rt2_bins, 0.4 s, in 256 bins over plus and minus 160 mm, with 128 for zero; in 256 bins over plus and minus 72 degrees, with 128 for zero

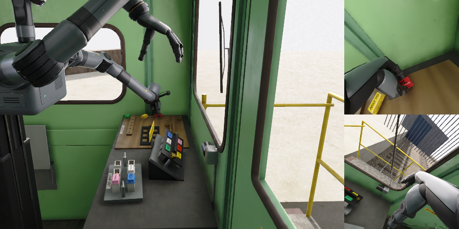R 561 -152 519, 0 0 -100, 100 0 0, 96, tips 17 -13 122, 29 106 123, 6 107 125, -18 107 121. L 459 754 34, 16 6 -99, 30 -95 -1, 18, tips 17 -30 123, 25 -64 125, 6 -64 125, -13 -41 64. Base. Camera 655 -1095 639, -5 95 -31, 100 6 1

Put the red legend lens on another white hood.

0 128 128 128 128 128 128 0 128 128 128 128 128 128 128 128 128 128 128 128 125 91 144 128 127 125 248 128 128 128 127 129 127 128 128 128 128 128 125 128 128 128
